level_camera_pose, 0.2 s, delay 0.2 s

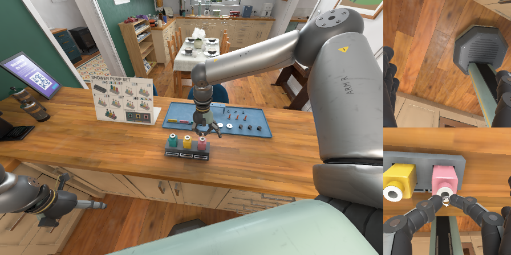R 59 502 407, 7 99 -9, 100 -7 3, 7, tips 0 -14 144, 23 82 143, 0 10 146, -23 81 143. L -404 550 81, 0 100 0, 98 0 22, 126, tips 0 76 145, 23 -74 147, 0 -74 147, -23 -74 147. Base. Camera 1588, 0 75 67, 100 0 0
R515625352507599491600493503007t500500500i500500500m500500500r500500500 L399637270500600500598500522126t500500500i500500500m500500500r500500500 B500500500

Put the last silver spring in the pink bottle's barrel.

R514625349507593536600495496000t500508497i500499500m500488495r500496502
